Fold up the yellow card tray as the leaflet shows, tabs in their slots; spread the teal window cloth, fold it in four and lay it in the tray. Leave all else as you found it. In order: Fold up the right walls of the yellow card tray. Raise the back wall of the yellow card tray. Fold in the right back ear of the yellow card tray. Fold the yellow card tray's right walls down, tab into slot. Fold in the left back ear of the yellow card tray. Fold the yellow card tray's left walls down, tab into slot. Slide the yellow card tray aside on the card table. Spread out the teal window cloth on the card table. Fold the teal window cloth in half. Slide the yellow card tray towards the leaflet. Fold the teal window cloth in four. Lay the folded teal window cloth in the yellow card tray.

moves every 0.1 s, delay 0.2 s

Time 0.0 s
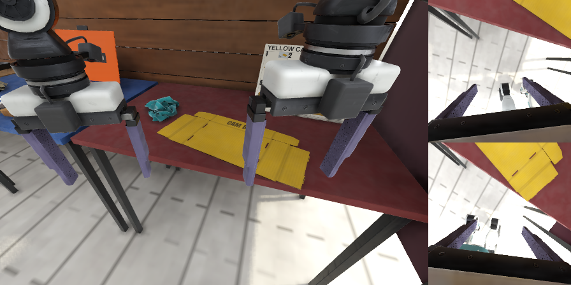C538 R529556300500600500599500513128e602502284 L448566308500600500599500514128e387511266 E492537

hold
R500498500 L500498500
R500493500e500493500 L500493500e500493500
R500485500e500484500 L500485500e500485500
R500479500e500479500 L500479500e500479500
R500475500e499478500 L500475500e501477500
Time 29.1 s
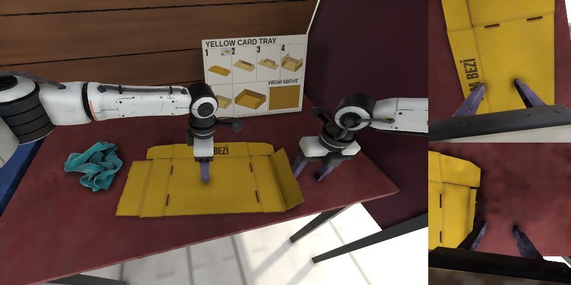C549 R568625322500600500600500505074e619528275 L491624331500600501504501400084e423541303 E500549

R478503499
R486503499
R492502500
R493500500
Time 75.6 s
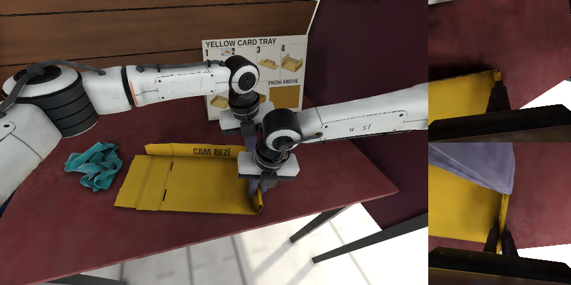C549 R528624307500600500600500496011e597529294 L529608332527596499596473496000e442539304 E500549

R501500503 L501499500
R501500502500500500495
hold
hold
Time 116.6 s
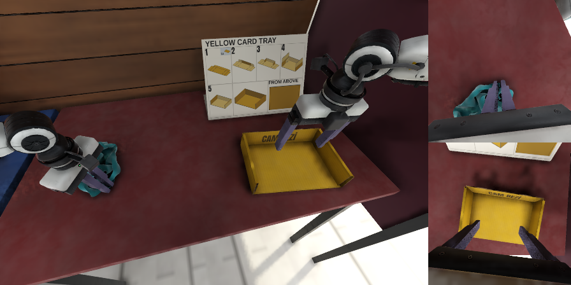C549 R559597332498599515600500510110e616516275 L417624313501600510481510402006e365538254 E500549

L500497497
L500485497
L500475500499499499497
L500471500
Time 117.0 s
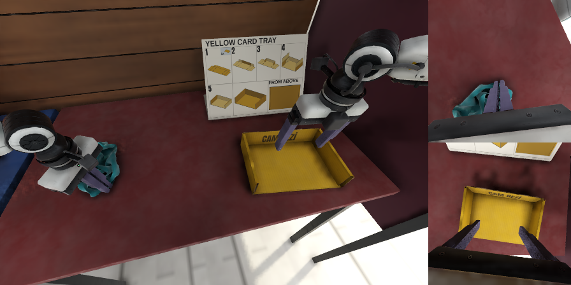C549 R559597332498599515600500510110e616516274 L417619312501600509481509402003e365537253 E500549

L500480500500500500500
L500493500500501500506
L500499500
hold
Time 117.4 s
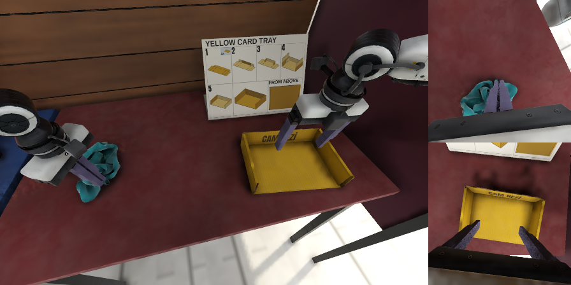C549 R559597332498599515600500510110e616516274 L417613312502600509481509402003e365536251 E500549

hold
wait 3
L510476502500500498490
L520452504499500495500e503487507
L524443504499501494500e504483509
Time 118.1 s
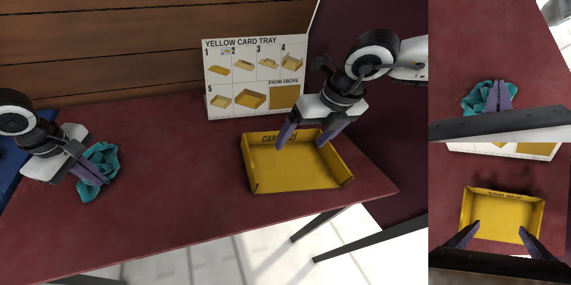C549 R559597332498599515600500510110e616516274 L420605312504600509481509402003e365535252 E500549

L524443504499501493500e505484510
L524443504499501493500e507485513
L524444504499501494500e508482514
L526446505500500494500e510480515
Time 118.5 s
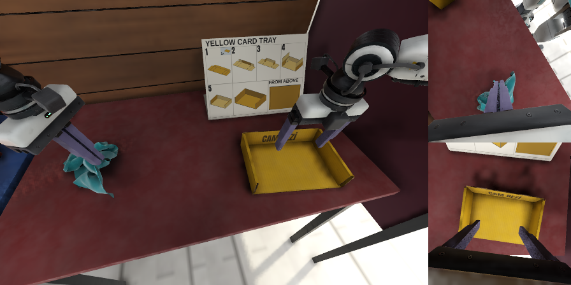C549 R559597332498599515600500510110e616516274 L429583314513599508481510402003e367528256 E500549

L528447506500500493500
L530450506500501492500
L532454508501501492500
L533458509501501493500
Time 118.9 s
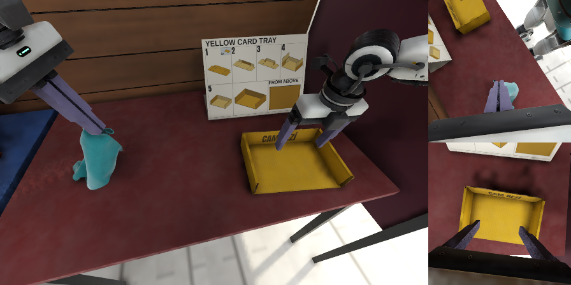C549 R559597332498599515600500510110e616516274 L441560316523597508481512403003e373519264 E500549

L534461510502501493500e518481516
L536464510502500492500e518481514
L539465511502500492500
L540466512503500492500
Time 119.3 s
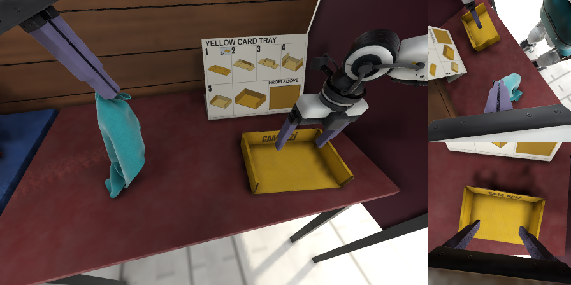C549 R559597332498599515600500510110e616516274 L456542320534594509482516403003e381511272 E500549

L540467513503500492500
L540467512503500491500
L540467512503500492500e524485512
L541466512503500492500e526483510
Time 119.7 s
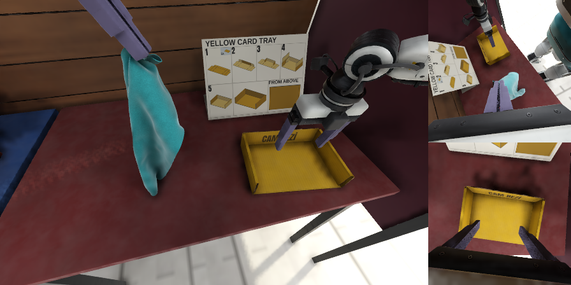C549 R559597332498599515600500510110e616516274 L474527326544589512484521404003e391505279 E500549

L541466512503500492500e527485510
L540466513503500491500e528487509
L537469512503500492500
L523481507502500495500
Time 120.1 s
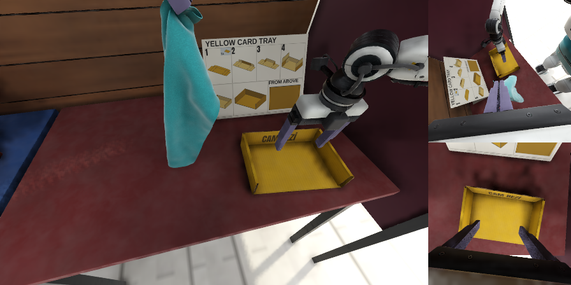C549 R559597332498599515600500510110e616516274 L494510332556582515486527405003e404497284 E500549

hold
L499499500
hold
hold
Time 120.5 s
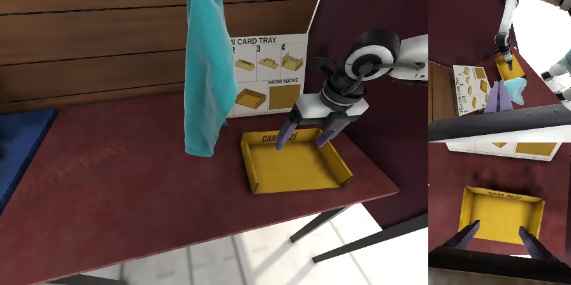C549 R559597332498599515600500510110e616516274 L498507333558580516487529405003e409496285 E500549

hold
hold
hold
hold
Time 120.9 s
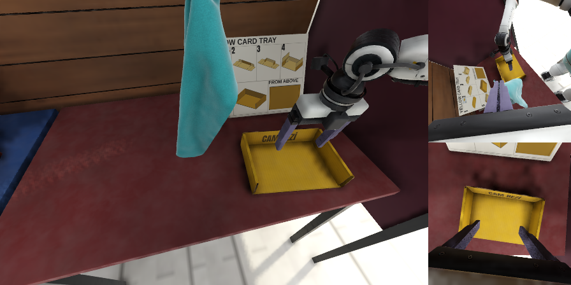C549 R559597332498599515600500510110e616516274 L498507333558580516487529405003e409496285 E500549

hold
hold
hold
hold
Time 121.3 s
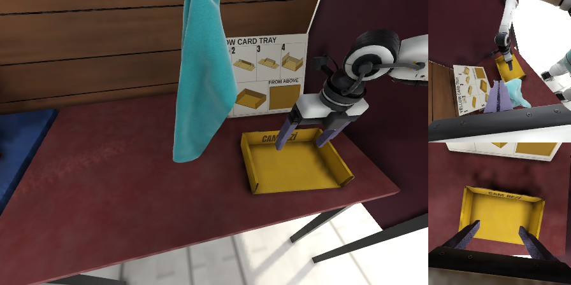C549 R559597332498599515600500510110e616516274 L498507333558580516487529405003e409496285 E500549

hold
hold
hold
hold
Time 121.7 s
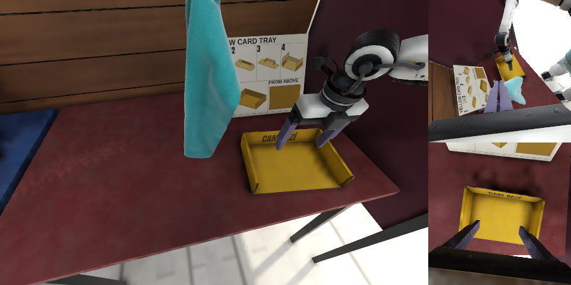C549 R559597332498599515600500510110e616516274 L498507333558580516487529405003e409496285 E500549

hold
hold
hold
hold
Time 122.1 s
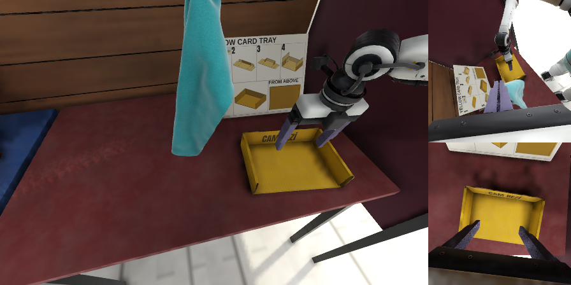C549 R559597332498599515600500510110e616516274 L498507333558580516487529405003e409496285 E500549

hold
hold
hold
hold
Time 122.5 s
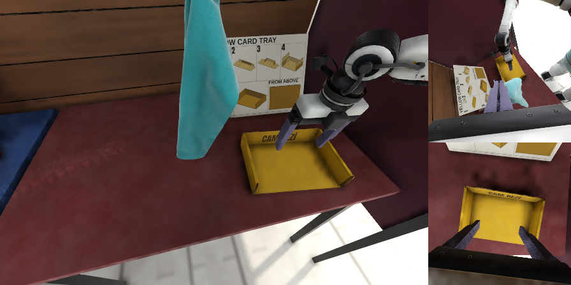C549 R559597332498599515600500510110e616516274 L498507333558580516487529405003e409496285 E500549

hold
L498502500
L486509498495502499500
L472519496490504499500
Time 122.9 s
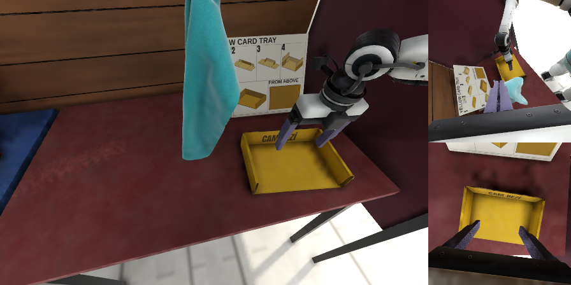C549 R559597332498599515600500510110e616516274 L498507333558580516487529405003e408496285 E500549

L466531497492503501500
L467539497497501503500e471520494
L468542496499500504500e469519489
L468543496499500504500e471520488
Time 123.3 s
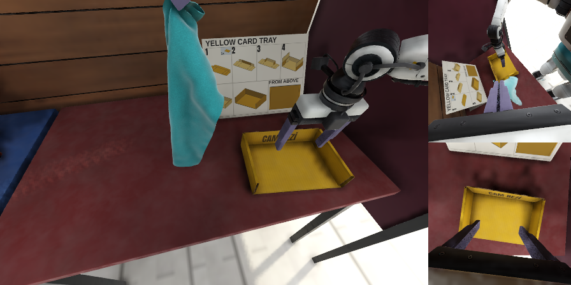C549 R559597332498599515600500510110e616516274 L485520331558581506484519403003e398505284 E500549

L468544497499500504500
L468543497499500504500
L468542496500500504500
L468542496500500504500
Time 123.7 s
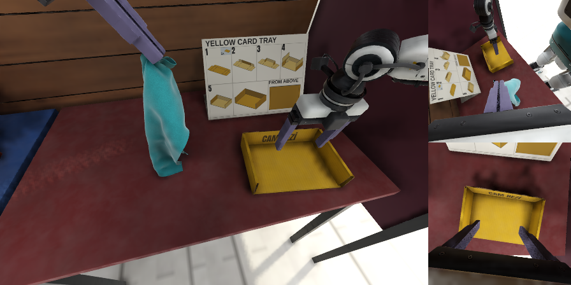C549 R559597332498599515600500510110e616516274 L470539330553584506483518403003e386515279 E500549

L468543497499500504500e481518484
L468543497499500504500e482515482
L467542496499500504500e483515481
L467541496500500503500e484516480
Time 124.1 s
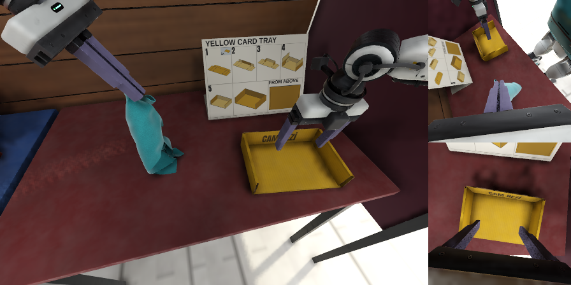C549 R559597332498599515600500510110e616516274 L456558328549587505482516403003e376523271 E500549

L467541497500500503500
L466541497499500503500
L466541497499500503500
L466541497500500503500
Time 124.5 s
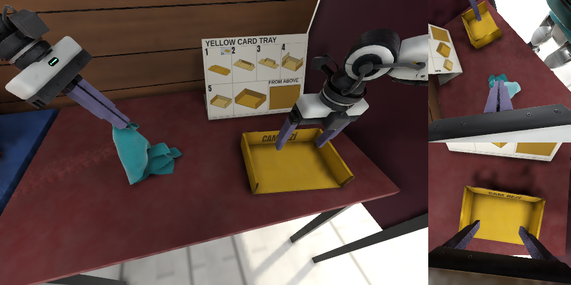C549 R559597332498599515600500510110e616516274 L440578326545589505481514403003e370530262 E500549

L466541496500500503500
L467541496500500503500
L466540497500500503500
L466538497500500504500
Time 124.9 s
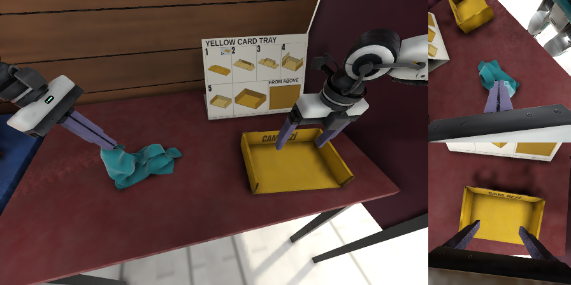C549 R559596332498599515600500510110e616516274 L427594325542591504481514403003e366536254 E500549

L466533496500500504500e496502490
L467528496500500503500
L467525497500499503500
L470523497499500504500
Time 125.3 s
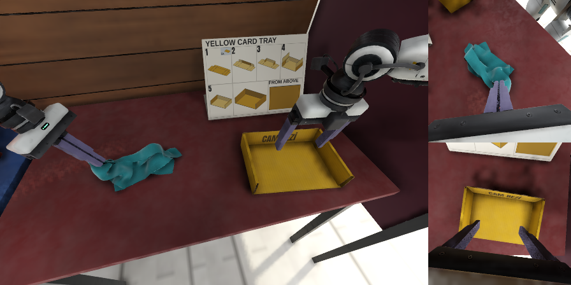C549 R559597332498599515600500510110e616516274 L412610323538593504480512403003e364538249 E500549

L481513498
L494504499
hold
hold
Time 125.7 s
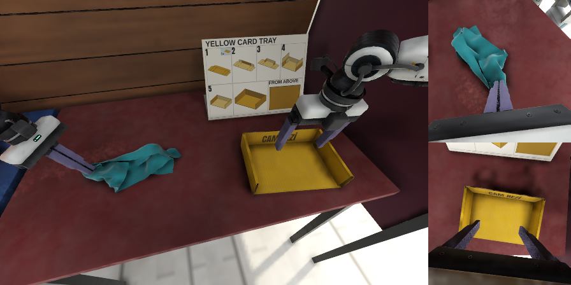C549 R559597332498599515600500510110e616516274 L403616322534594503479511403003e364539248 E500549

hold
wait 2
Re502510501
Re504519502
Re504521502
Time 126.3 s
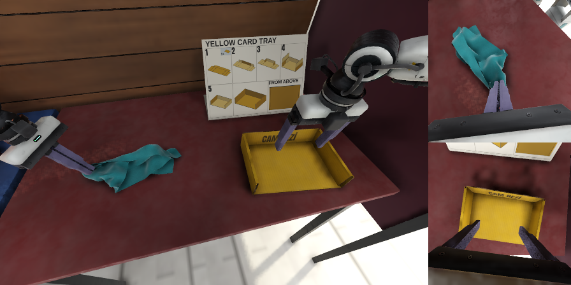C549 R559597332498599515600500510110e617517275 L403616322534594503479511403003e364539248 E500549

Re504520501
Re503520501
R498500500500502500460e500517503 L500500500500500500533
R487499499499515501460e492509511 L497503503
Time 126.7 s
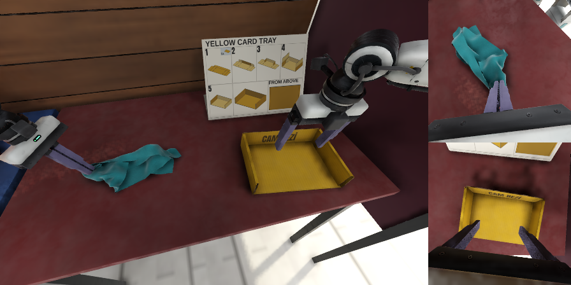C549 R559597332498599515600500510110e618526275 L403616322534594503479511403003e364539248 E500549

R474499498498531502460 L495506506
R467498498498539502500 L494508508
R466499497498540503460 L494507508500500501500
R466498497498540503460 L494495505500499507500
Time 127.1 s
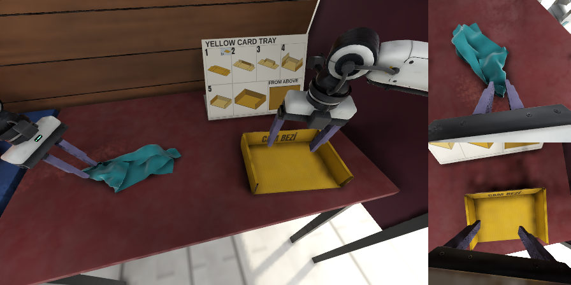C549 R549596331502599513595502470085e612528283 L402618324534594503479511403036e365540250 E500549

R466498497498540503468 L493482502499498513500
R466498496498540503500e472493518 L494476501498495515500
R466498497498540504500 L497477500497491513500
R466498497498540504500 L500479500497488511500
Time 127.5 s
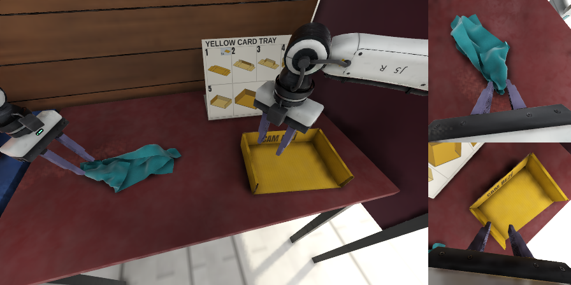C549 R534596330504600507561503421038e599526292 L399612326519598503482506402036e365538252 E500549

R466499497498540503500 L503480501497485509500
R466499497499540503500 L507483502498483507500e506491512
R465499497499540503500 L512487502498482506500
R465500498499540503500 L519491503498478504500
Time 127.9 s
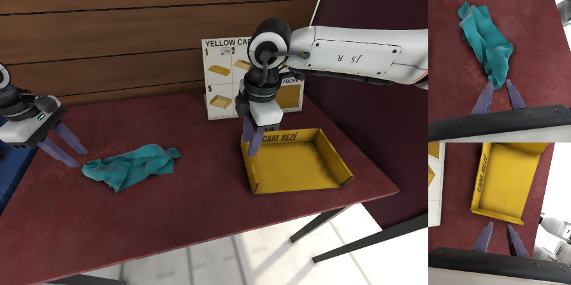C549 R519595328503600502504502400038e587525298 L400604326505600501504501400036e367535256 E500549

R465502498499540503500 L525494506498474502500
R465502498500541503500 L530497507499472501500
R466503498500541502500 L533499507500472500500
R466504498500540502500 L534500508500472500500e513495520
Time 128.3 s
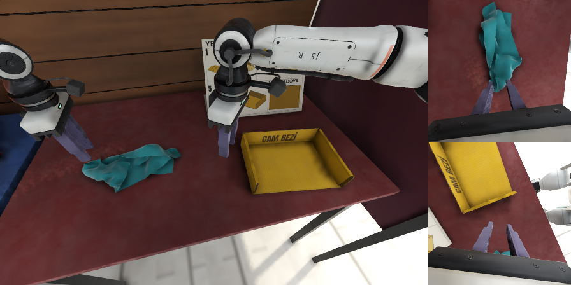C549 R503595327500600500445500417038e574525302 L410601329500600500540500408036e371533265 E500549

R465504498500540502500 L532500508500472499500
R466505498500540502500e470497502 L520499505500482499500
R466505498500540502500 L507500501500494500500
R465504498501540502500 L500500500500499500500
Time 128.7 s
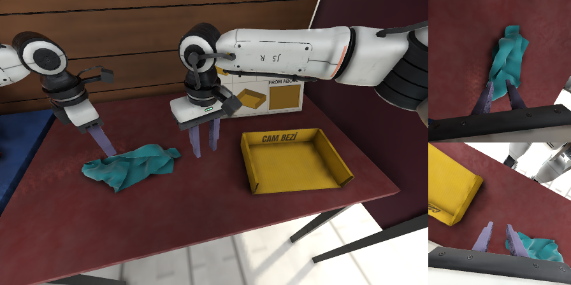C549 R488597326498600500407498464038e561525303 L423600331500600500570500429036e376532272 E500549

R465505498500540502500
R466505499500540502500
R466505499500540501500
R466505498500540501500
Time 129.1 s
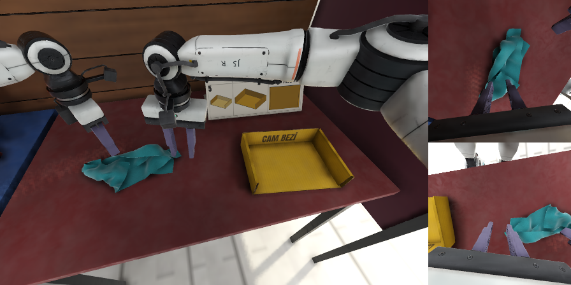C549 R473599326496600502403496524038e547525302 L423600332500600500571500430036e376532273 E500549

R467505498500539502500
R479503499501525502500
R493501500501509501500
hold
